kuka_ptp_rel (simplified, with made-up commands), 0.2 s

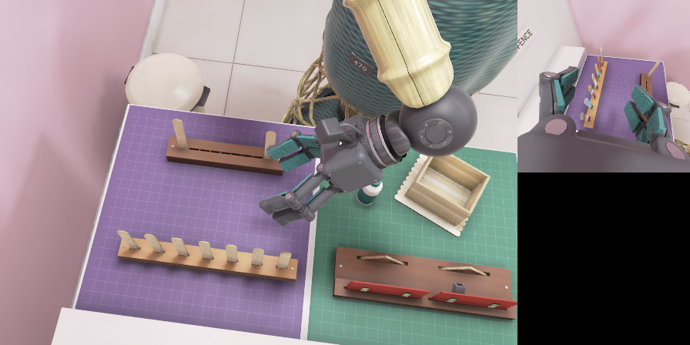R joints 151 1 63 117 -74 -87 -22, 560 85 253, 58 -50 -64, -79 -55 -28, 87. Torso joints 465. Camera 793 230 899, -32 -25 -91, -67 74 3

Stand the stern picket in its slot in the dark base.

PTP_REL {A1 -4.17, A2 -1.23, A3 -2.74, A4 -3.86, A5 -0.43, A6 -1.50, A7 -6.13}
GRIP(63.7)
SET_torso({t1 0.9})
